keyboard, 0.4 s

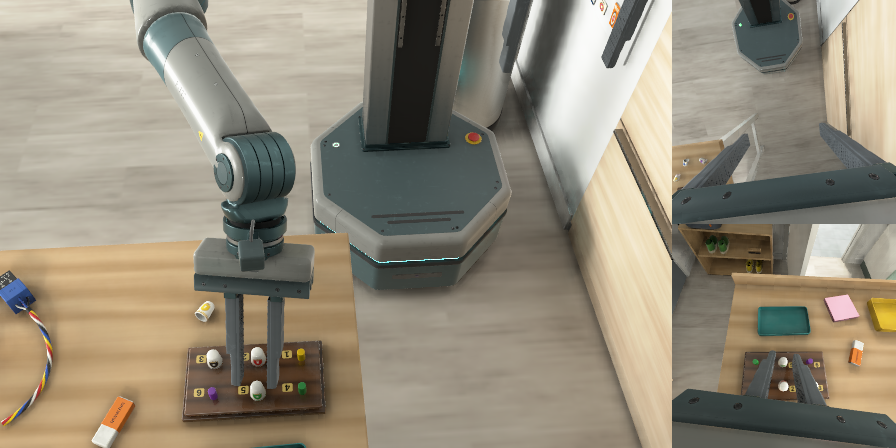R -97 730 324, -4 85 -52, -100 0 9, 31. L 295 549 689, 0 100 0, 100 0 7, 128. Camera 797, 0 80 60, 100 0 0

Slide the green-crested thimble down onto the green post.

R> f24
